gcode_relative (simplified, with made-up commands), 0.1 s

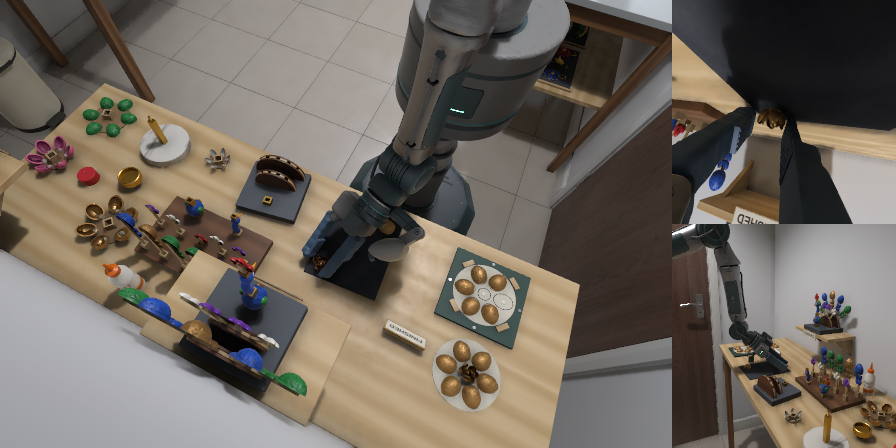R 664 -42 25, 74 -23 -63, 32 95 3, 36. Base. Camera 872 79 699, -40 -20 -89, -49 87 3

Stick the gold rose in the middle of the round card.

G91 G1 X0.0 Y0.0 Z0.0 A0.0 B0.0 C0.0 S24.8
